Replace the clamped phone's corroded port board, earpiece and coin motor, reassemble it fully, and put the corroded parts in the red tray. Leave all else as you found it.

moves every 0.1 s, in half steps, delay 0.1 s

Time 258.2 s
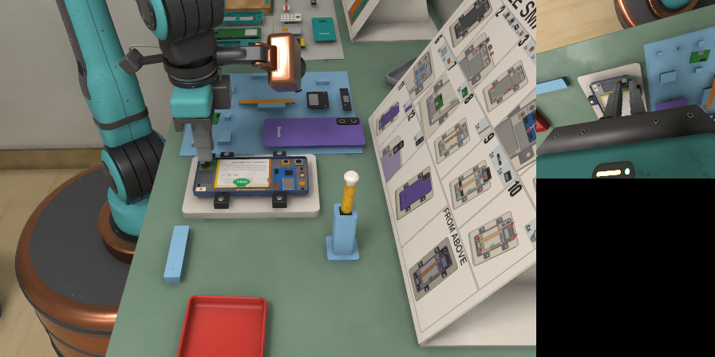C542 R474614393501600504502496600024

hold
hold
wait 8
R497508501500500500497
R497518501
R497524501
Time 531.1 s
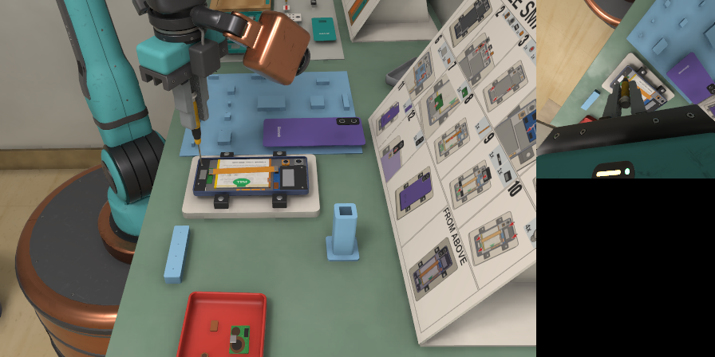C542 R472599391500600500567500574015

R497506501500654500500
R497506501500654500500
R497506501499652502500
R497506501499652502500
R497506501501652503500
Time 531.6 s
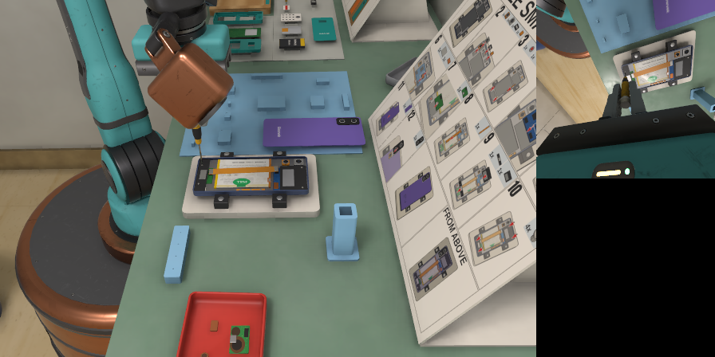C542 R472599391501600500598499481015

R497506501500652500500
R497506501500652500500
R497506501500652500500
R497506501502652501500
R497506501502652501500
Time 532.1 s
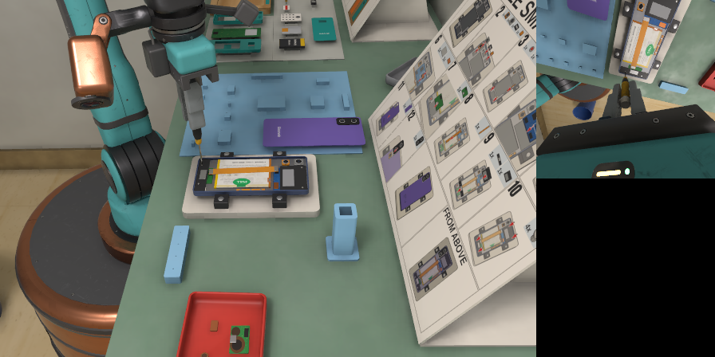C542 R471599391501600499536499407015

R499506502502652501500
R499506502502650501500
R499506502500616500500
R499506502501572498500
hold
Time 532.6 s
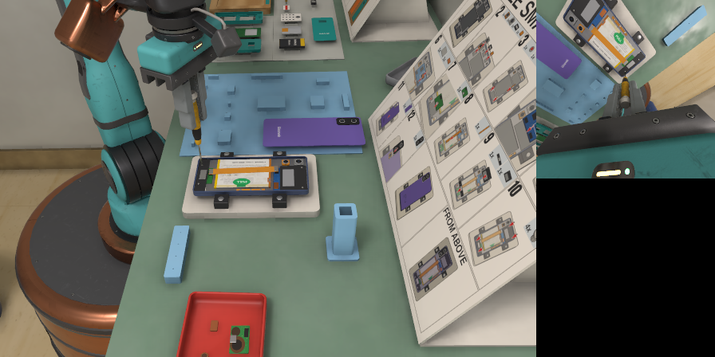C542 R471599392500600500443500418015

hold
hold
hold
R498496499
R498488499500492500500
